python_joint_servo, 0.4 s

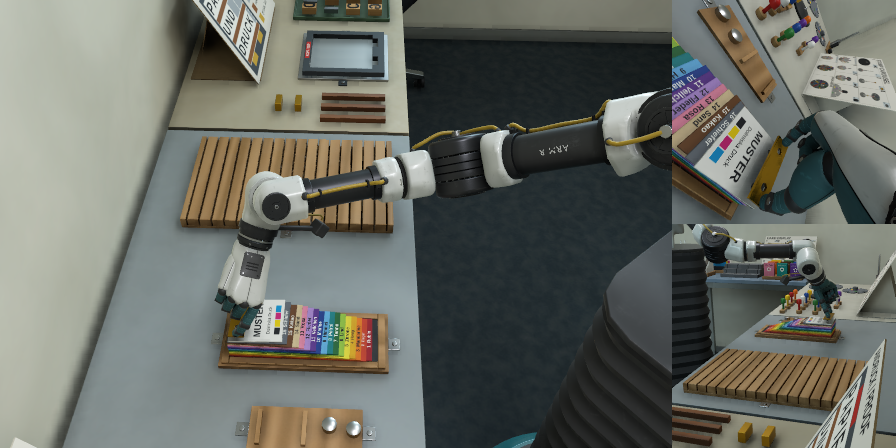R joints 20 50 61 79 -64 -91, 476 -575 896, 30 -24 -92, 60 80 -2, 47, tips 15 3 125, 16 84 126, 6 45 64, -10 42 57, -22 42 51. Torso joints 438. Base. Camera 747 57 1853, -41 -54 -74, -79 61 0
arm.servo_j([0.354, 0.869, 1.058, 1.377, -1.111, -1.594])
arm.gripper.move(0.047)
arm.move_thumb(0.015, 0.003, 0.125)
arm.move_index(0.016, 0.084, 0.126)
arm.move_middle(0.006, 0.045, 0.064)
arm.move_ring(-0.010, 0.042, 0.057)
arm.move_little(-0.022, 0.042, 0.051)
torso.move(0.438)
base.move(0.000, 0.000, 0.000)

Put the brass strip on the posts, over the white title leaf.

arm.servo_j([0.364, 0.857, 1.029, 1.373, -1.107, -1.619])
arm.gripper.move(0.032)
arm.move_thumb(0.016, 0.025, 0.125)
arm.move_index(0.017, 0.065, 0.124)
arm.move_ring(-0.011, 0.043, 0.057)
arm.move_little(-0.022, 0.042, 0.052)
